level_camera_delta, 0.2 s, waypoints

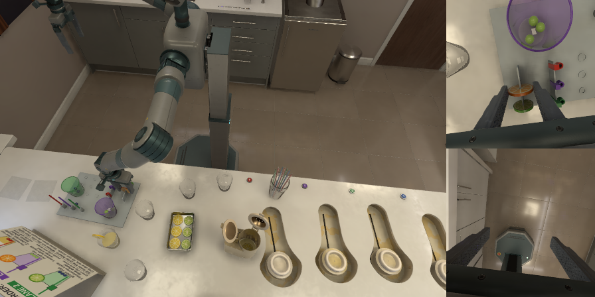R -738 805 1171, 0 100 0, 9 0 100, 128. L -454 1154 522, 0 100 0, -98 0 19, 52. Base. Camera 1202, 1 83 55, 100 -1 0

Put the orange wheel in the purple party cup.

R500500500500500500500 L500499500500500500498 B500500500
